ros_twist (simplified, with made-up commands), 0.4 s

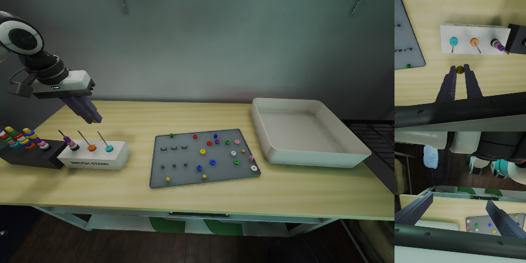R 201 -280 355, 0 0 -100, 0 100 0, 128. L 494 403 196, 21 5 -98, -25 97 0, 19. Base. Camera 151 9 505, 71 8 -70, 11 -99 0

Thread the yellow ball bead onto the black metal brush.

right_twist: {linear: {x: 0.000, y: 0.000, z: 0.000}, angular: {x: 0.00, y: 0.00, z: 0.00}}
right_gripper: {position: 0.128}
left_twist: {linear: {x: -0.077, y: 0.204, z: 0.044}, angular: {x: 0.00, y: 0.00, z: 0.00}}
left_gripper: {position: 0.000}
cmd_vel: {linear: {x: 0.000, y: 0.000}, angular: {z: 0.000}}
